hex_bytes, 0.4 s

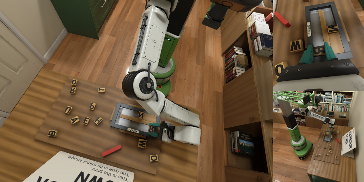R 126 741 97, -66 71 22, 25 -6 97, 41. Base. Camera 794, 5 91 41, 100 -6 0

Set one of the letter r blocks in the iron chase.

7B281D81085D811865ABF800800800
